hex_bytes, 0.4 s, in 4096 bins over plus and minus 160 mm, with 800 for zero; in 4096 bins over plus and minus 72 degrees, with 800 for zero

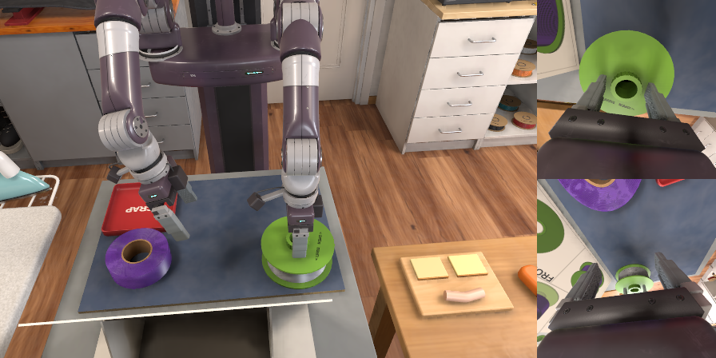R -183 600 552, 31 95 -1, 1 0 100, 94. L 50 672 548, 0 100 -1, -3 1 100, 68. Base. Camera 755, -1 67 74, 100 2 0

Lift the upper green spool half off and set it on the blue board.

80080080080080080000080080281D7F97FDC6C461800800800
